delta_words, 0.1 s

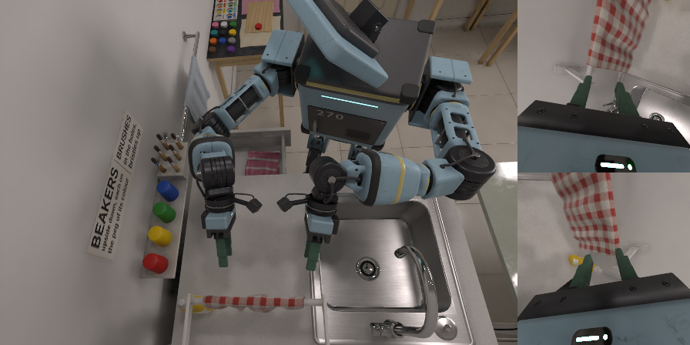R -159 702 132, -1 64 -77, 0 -77 -64, 42. L 43 710 123, -20 64 -74, 0 76 66, 43. Base. Camera 1975, -10 89 45, 99 11 0

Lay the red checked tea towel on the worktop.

R left 19 up 2 near 15 tipaway 0 close 2 L left 15 up 4 near 19 tipaway 0 close 2 B500500500
